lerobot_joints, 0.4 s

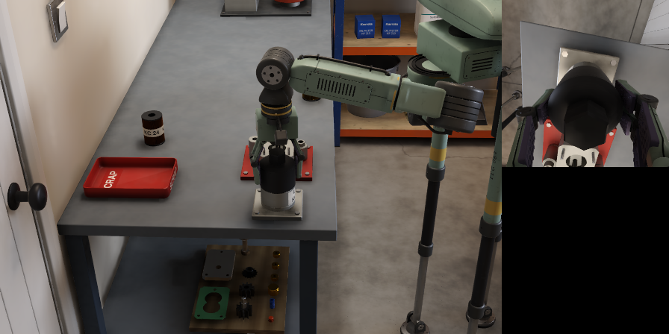R joints -71 114 76 98 -116 -99 71, 680 141 92, 0 0 -100, 98 -22 0, 77. Torso joints 542. Base. Camera 1103 1391 916, -24 -82 -52, -95 30 -4
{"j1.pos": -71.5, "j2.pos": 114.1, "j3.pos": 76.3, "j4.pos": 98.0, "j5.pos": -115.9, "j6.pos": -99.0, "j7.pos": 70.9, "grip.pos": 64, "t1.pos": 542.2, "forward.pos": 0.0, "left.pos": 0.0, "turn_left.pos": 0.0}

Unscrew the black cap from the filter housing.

{"j1.pos": -71.1, "j2.pos": 114.3, "j3.pos": 76.0, "j4.pos": 97.5, "j5.pos": -116.1, "j6.pos": -99.5, "j7.pos": 21.9, "grip.pos": 53, "t1.pos": 541.0, "forward.pos": -0.1, "left.pos": 0.0, "turn_left.pos": 0.0}
